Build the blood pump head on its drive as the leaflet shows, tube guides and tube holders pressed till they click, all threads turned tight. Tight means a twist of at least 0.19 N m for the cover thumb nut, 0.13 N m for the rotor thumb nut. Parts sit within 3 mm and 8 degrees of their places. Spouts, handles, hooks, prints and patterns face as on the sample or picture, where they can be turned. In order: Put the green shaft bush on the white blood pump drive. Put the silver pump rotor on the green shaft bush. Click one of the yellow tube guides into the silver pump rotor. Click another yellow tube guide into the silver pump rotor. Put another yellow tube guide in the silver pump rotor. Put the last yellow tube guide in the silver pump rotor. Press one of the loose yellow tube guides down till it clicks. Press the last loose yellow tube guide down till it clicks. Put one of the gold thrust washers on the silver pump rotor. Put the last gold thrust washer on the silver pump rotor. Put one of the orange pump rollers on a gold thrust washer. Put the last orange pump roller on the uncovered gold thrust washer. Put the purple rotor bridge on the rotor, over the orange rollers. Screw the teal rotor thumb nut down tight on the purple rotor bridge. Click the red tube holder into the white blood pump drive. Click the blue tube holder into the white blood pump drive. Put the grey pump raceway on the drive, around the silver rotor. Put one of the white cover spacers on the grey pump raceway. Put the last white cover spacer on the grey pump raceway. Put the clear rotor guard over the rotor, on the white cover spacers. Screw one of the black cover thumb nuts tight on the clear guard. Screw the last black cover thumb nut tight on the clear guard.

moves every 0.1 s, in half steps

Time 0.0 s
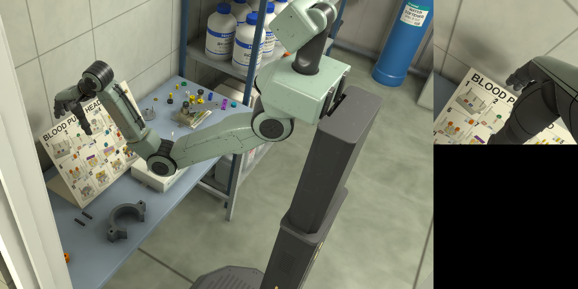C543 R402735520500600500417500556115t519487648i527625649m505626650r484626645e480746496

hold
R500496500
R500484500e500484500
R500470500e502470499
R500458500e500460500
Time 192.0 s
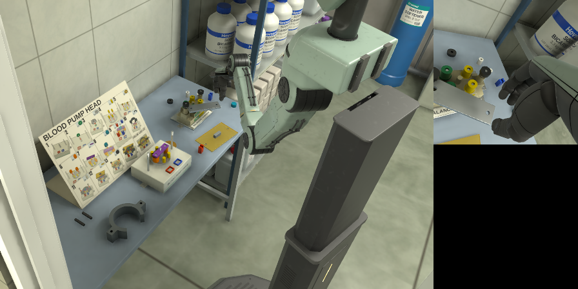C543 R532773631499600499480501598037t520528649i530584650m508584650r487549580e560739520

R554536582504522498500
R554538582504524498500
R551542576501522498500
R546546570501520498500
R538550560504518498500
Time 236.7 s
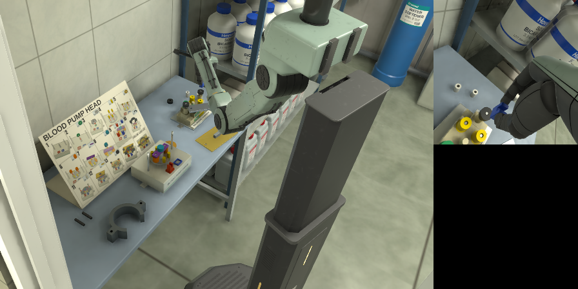C543 R510767644500600501541499591007t519538648i522574650m509554576r487552568e535735539

hold
hold
hold
B494500500
B482500500
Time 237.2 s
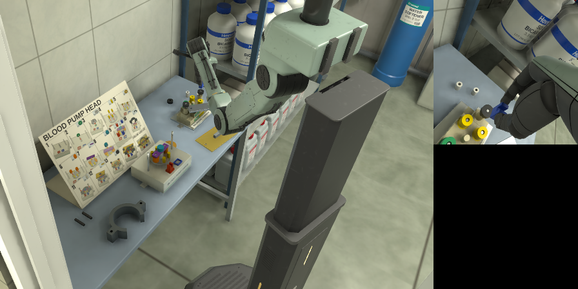C543 R510767643500600500540500591007t519538648i522574650m509554576r487552568e535735538

B468500500
B458500500
B454500500
B456500500
B463500500
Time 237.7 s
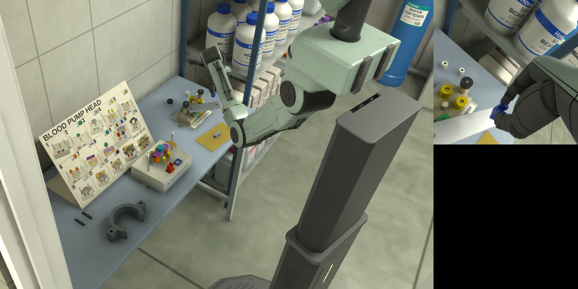C543 R525766626500600500540500591007t519538648i522574650m509554576r487552568e550735522

Rt503513497 B474500500
B487500500
hold
hold
hold
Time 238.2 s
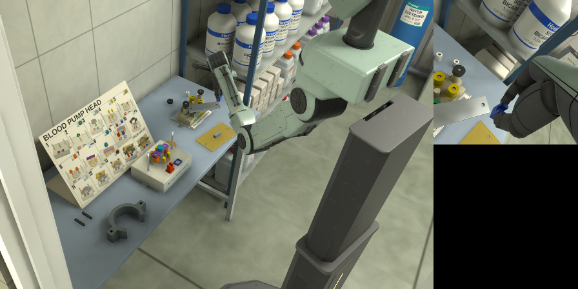C543 R529767621500600500540500591007t520538648i522574650m509554576r487552568e554735517

hold
hold
hold
hold
hold
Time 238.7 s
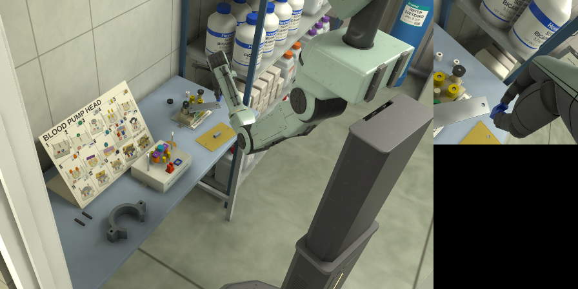C543 R529767621500600500540500591007t520538648i522574650m509554576r487552568e554735517

R490500481
R479500456
R467502431500502500500
R457504414500504500500
R453504409500506500500
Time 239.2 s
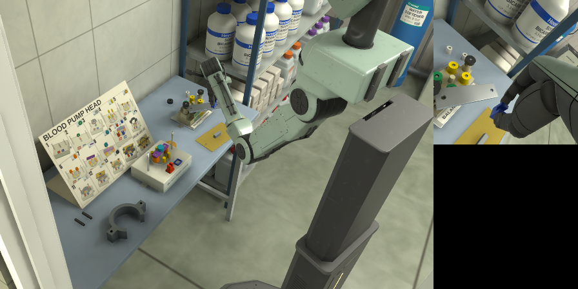C543 R522767607500600500542500591007t520538648i522574650m509554576r487552568e553740507

R453506406498506499500
R453508406498504499500
R452508405500504500500
R452510405500504500500
R452512405498504499500
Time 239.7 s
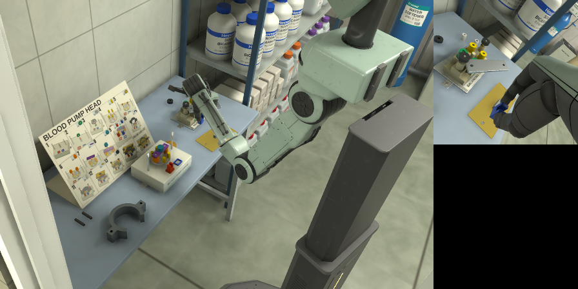C543 R509769581501600502546498589007t520538648i522574650m509554576r487552568e552745492

R452514405498506499500
R453516406497506500500
R453520406497504500500
R452522408498504499500
R455530413498504499500
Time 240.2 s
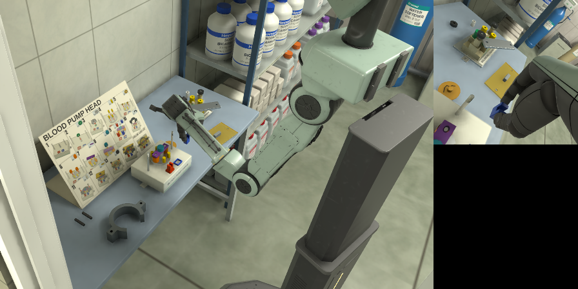C543 R496774555501600502550498586007t520538648i522574650m509554576r487552568e551747481

R460538423497504500500
R473542449
R488540474
R495526491499500502500
hold
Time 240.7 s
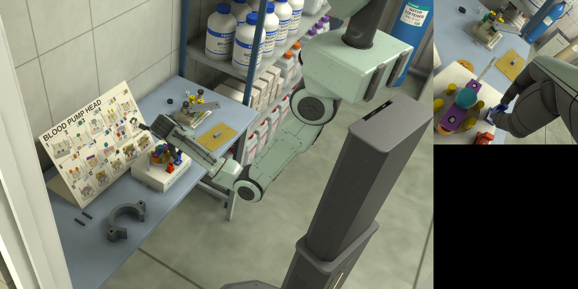C543 R490784542501600501552498585007t520538648i522574650m509554576r487552568e552748477

hold
hold
R504502498504504511500t502523492i504477491m500500501r500499501
R511506496506506524500t504535485i506466484
R514508496505504525500t504535485i506465484
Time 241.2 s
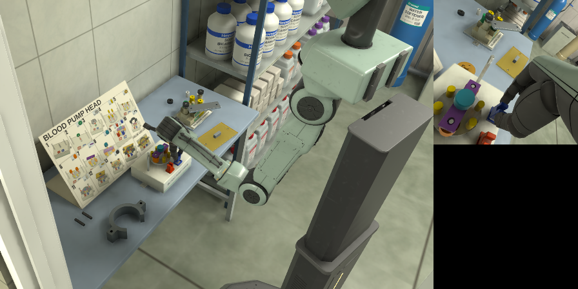C543 R491785542490599504554502584006t520539648i522573650m509554577r487551569e557750475

R513508497504502524500t505535485i506465483m500500499r500500499
R506508499
R502506501502500504500
R500504503
R504502501
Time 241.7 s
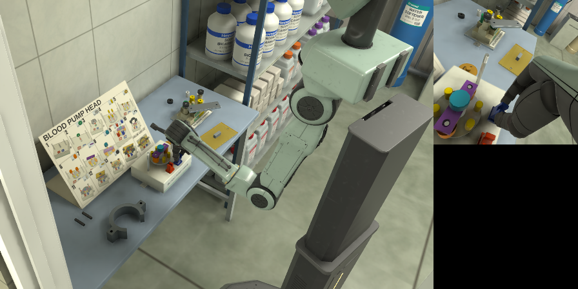C543 R492786542481598506554505584006t520539648i521573649m509554576r487551568e563751472

R506500499499498494500
R503498500498494490500
R496500502497490485500
R492502504498488480500
R494500501499500486500
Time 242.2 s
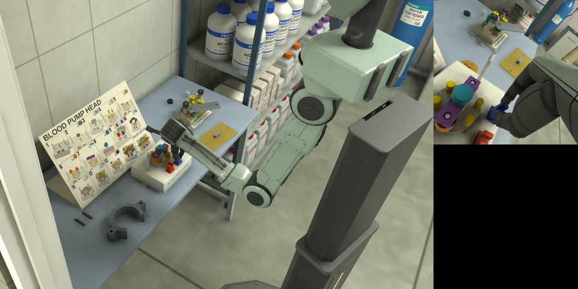C543 R492786542493600503549501587006t520539648i521573649m509554576r487551568e560750474

R500500500497514495500
R499500502497522497500
R499502502498520496500
R496502502499504492500
R496502502499488489500
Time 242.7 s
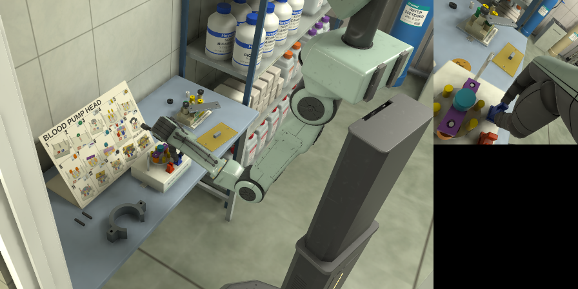C543 R491786542498600502558499582006t520539648i521573649m509554576r487551568e553749477

R496504502499488492500
R497508500
R500514500
R500518500
R501522498498498499500
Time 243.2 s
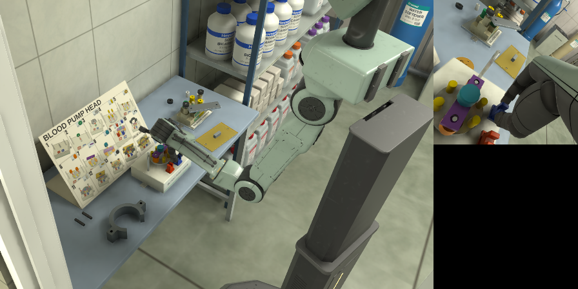C543 R490788542501600502555498584005t520540648i521573649m509554576r487551568e553748477

R503526500
R503522500498500499500
hold
hold
R501508498t502518494i503481494
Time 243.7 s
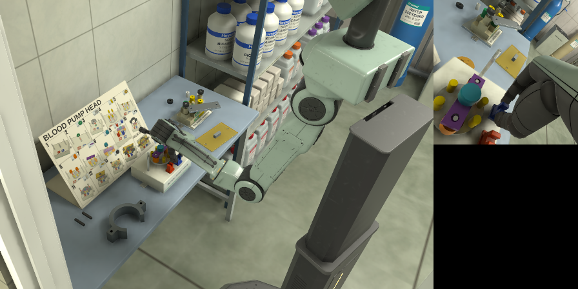C543 R490788542501600502555498584005t520540648i521573649m509554576r487551568e553748477

R500498500t501500500i500499500
R500496500t500499500i500501500
R500496500
R501496498t500500499
R500494500i500500499
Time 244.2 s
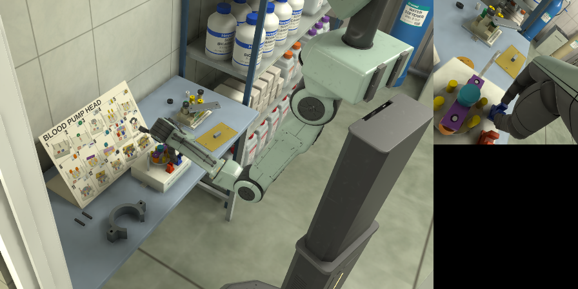C543 R490787542501600501554498584010t520537648i521576650m509554576r487551568e552748477

R500486500t500496500i499503500
R500476500i499504499
R500472500t500496500m500500501r500499501
R500474500t500498500i500501500m500499506r500498506
R500486500t500499501i500501501m500499507r500497508
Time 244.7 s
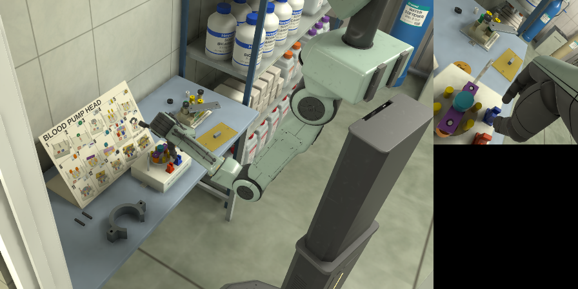C543 R490781542501600501554498584015t519532648i520580649m509553579r487549571e551748477

Rt500499501m499500507r500498508
Rm499500503r500500506
R500500500m500500503
Ri500501500m500499504r500500502
Rt500491501i499512500m500502507r500500502
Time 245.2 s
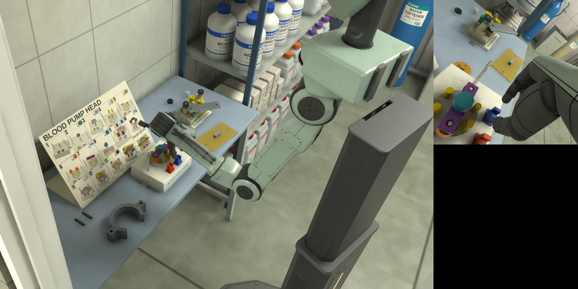C543 R490781542501600501554498584017t519531649i520582650m508552587r487548579e551748477

Rt498467501i499536497m498514531r499501515
Rt498447493i500558485m496554548r497529547
Rt500440479i503553481m496585536r495582550
Rt500459479i504536480m498584508r497601524
Rt500477483i507518488m501550492r501569498
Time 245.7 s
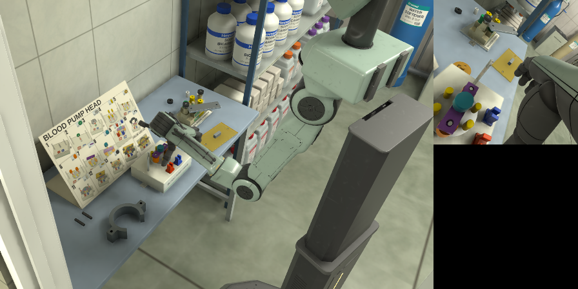C543 R490781542501600501554498584115t518462633i523650630m504643632r482637632e551748477

Rt501490491m502521492r502527491
Rt502497496r501512493
Rm500503498
R500496500t500502501i500498502m500499502r500501501
R498478499500494500500t500506504i500494506m500495506r500494506
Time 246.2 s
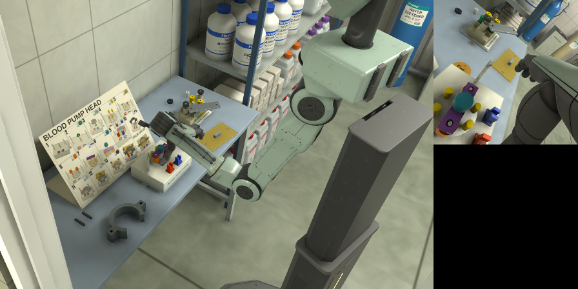C543 R490780542501600501554498584115t520457627i527654627m505654628r484654625e551748477

R498458496500488500500t500508508i500491508m500491508r500490509
R496450492500478500500t500510509i500490509m500489509r500489509
R495450488500468500500t500511509i500489509m500489509r500489509
R490456484500464500500t500511507i500489508m500490508r500496504
R487462478500464500500i500494504m500495504r500496503
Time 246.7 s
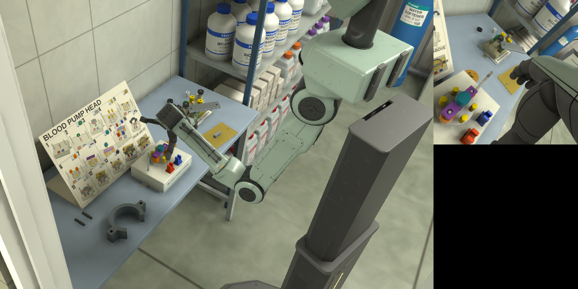C543 R488767539501600501529498596115t520473640i527638641m505638642r484640637e553749476

R485468474500464500500i500496503m500496503r500497502
R483472473500464500500t500500501i500499500m500499500
R482476469500466500500t500503501i500492503m500494502
R480480465499466502500t500495496i500499500m500499500r500499501
R478486464497464500500t500498498i500501500
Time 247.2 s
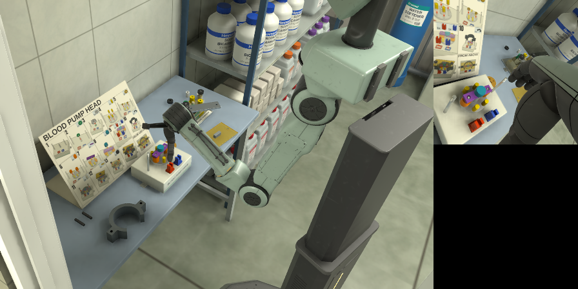C543 R483760530500600501495499600115t520474640i527633643m505634644r484637639e556750473

R478490464500464500500t500502501i500504499m500501500
R477496462500466500500t500515506i500495502m500496501
R477498462499466502500t500499500i500500501m500501500
R477500462499464502500t500499499i500499500m500501500
R478502464499464502500t500495498i500503499m500503499
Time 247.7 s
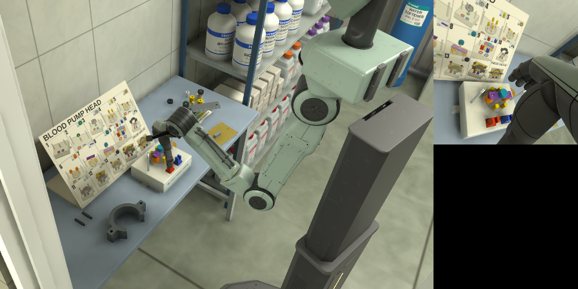C543 R477759520500600502461499592115t520478642i527633644m505635644r484636640e560751471

R480506462498466499500m500501500
R478508461498466499500t500499500
R477508462499464502500
R478510464499464502500
R480512465499466502500
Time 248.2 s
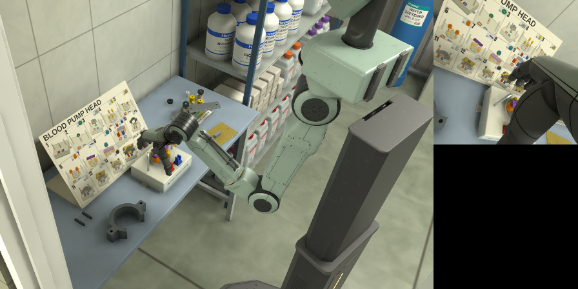C543 R470762509500600501432499573115t519477642i527635643m505636644r484636640e563751469

R478514464499466502500
R478516464499464502500
R478516464499464502500
R479516466500464500500
R480518465498466499500
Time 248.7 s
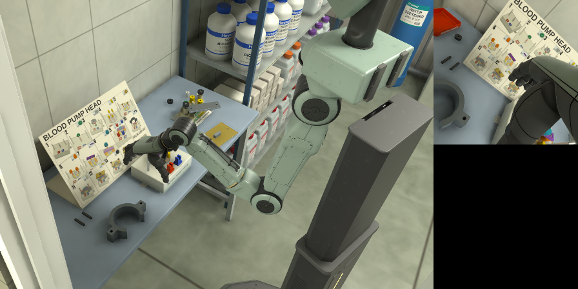C543 R464766499500600501411499545115t519477642i527635643m505636644r484636640e565751468

R481520466497466500500
R480522468499464502500
R480522468499464502500
R480522468500466500500
R482524469500466500500
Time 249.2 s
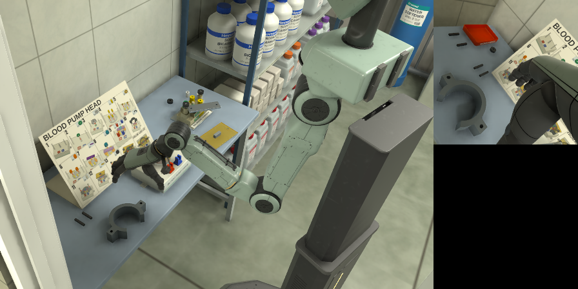C543 R459772489500600501401500512115t519477642i527635643m505636644r484636640e564751468

R482526469497464500500
R480526471497464500500
R482528472499466502500
R485530472499466502500
R483532473500464500500
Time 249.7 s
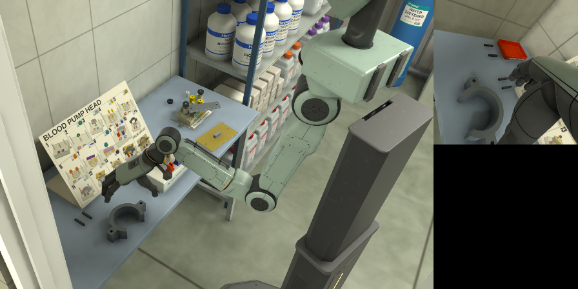C543 R454780481500600500403500477115t519477642i527635643m505636644r484636640e561751470

R483540473500466500500
R485548474498468499500
R490550481500478500500
R495546491499490502500
R500528497
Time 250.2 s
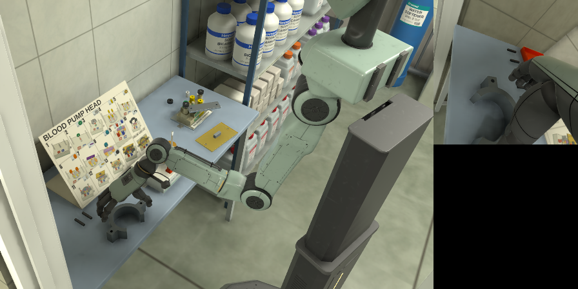C543 R451793476501600500410501457115t519477642i527635643m505636644r484636640e557750470

hold
R500500500
R500500500
R500502500
R501512498
R501524498500502500500
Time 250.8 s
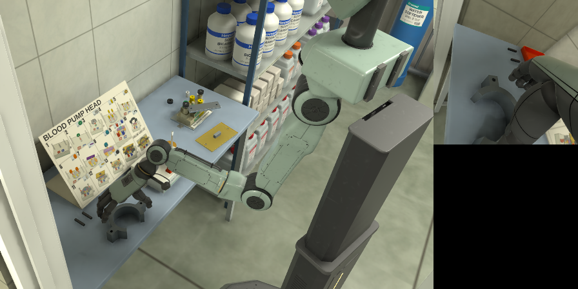C543 R450795476500600500409500458115t519477642i527635643m505636644r484636640e558750470

R501530498
R500532500
R500526500
R502520501
R502510501
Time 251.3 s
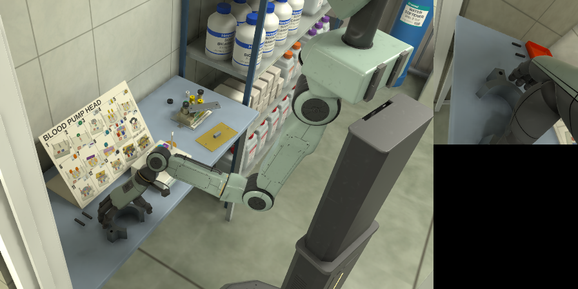C543 R451802476500600500409500458115t519477642i527635643m505636644r484636640e559750470

R500504500
hold
hold
Rt500502501i500498501m500498501r500498501
Rt500505503i500495503m500495503r500495503
Ri500495503m500495503r500495503
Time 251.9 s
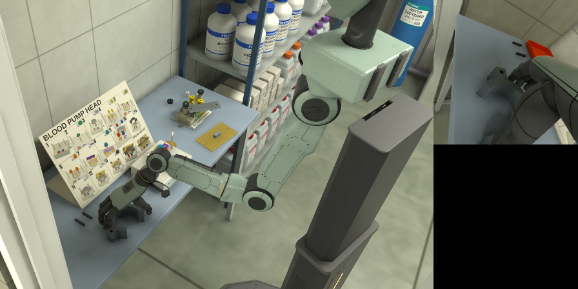C543 R451803476500600500409500458115t519479643i527633644m505634645r484634641e559750470

Ri500495503m500495503r500495503
Rt500504502i500495503m500495503r500495503
Rt500503502i500495503m500495503r500495503
Rt500503502m500495502r500495502
Rt500504502i500499500m500494500r500494500
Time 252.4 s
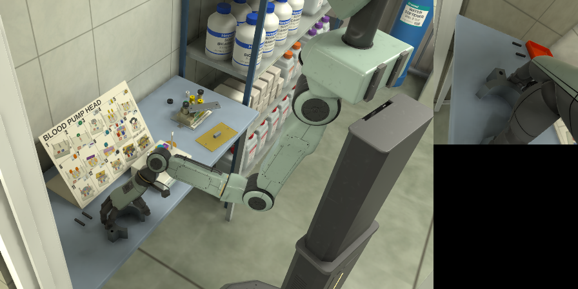C543 R450802476500600500409500458115t519482646i527627648m505626650r484626646e559750470

Rt500500499
Rm500495500r500496500
Rm500494501r500494500
Rm500494500
Rt500505502i500497501m500499500r500498500
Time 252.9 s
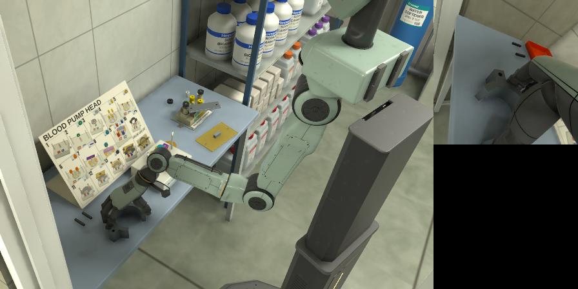C543 R450802476500600500409500458115t519481644i527625649m505619650r484618645e559750470

Rt500515504i500492502m500498500
Rt500525505i500487503m500495500
Rt500528505i500486503m500493500
Rt500525504i499485504m500491500
Ri499484504
hold
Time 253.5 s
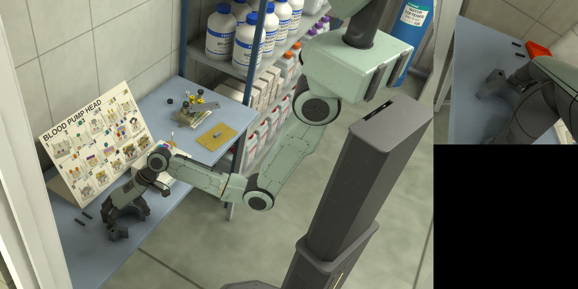C543 R451802476500600500409500458115t520485646i527624649m505620650r484617645e559750470

hold
hold
R501502498t499521503m500488501
R501496498
R500478500
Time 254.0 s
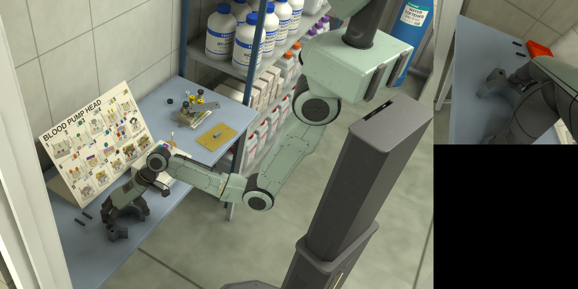C543 R451802476501600500409501458115t520487647i527626649m505622649r484617645e558750470

R500452503
R503424513t498519503i500481505m501486501
R506404521
R509398536
R515404551500498500500
